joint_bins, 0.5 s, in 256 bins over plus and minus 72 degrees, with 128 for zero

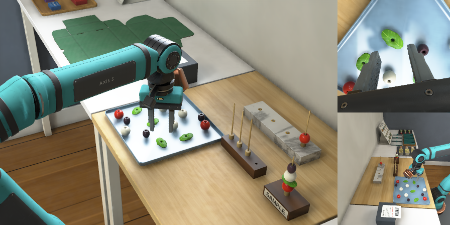R joints -17 -28 123 0 85 -40, 357 92 59, 0 0 -100, -84 54 0, 41. Camera -93 -864 834, 37 74 -57, 90 -44 0

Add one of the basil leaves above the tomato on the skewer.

130 127 129 129 128 77 95
